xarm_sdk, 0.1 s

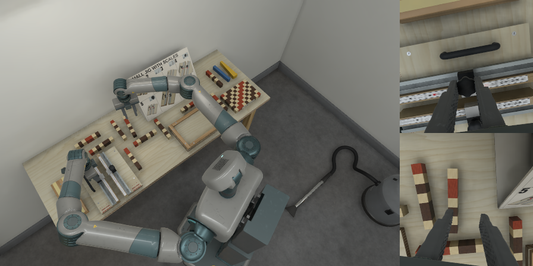R 757 -195 127, 0 0 -100, -57 -83 0, 44. L 696 190 86, 0 0 -100, 93 -37 0, 27. Base. Camera 10 328 1472, 23 -42 -88, -85 -52 2
right.set_servo_cartesian([756.9, -195.1, 127.3, -179.9, -0.3, -34.4])
right.set_gripper_position(292)
left.set_servo_cartesian([696.3, 189.6, 86.3, 180.0, 0.1, 68.1])
left.set_gripper_position(177)
base.move(0.0, 0.0, 0.0)

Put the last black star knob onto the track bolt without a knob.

right.set_servo_cartesian([756.7, -195.5, 127.4, -179.9, -0.2, -34.4])
left.set_servo_cartesian([696.9, 190.5, 79.2, 179.7, -0.2, 68.1])
left.set_gripper_position(133)
base.move(0.0, -0.1, 0.0)
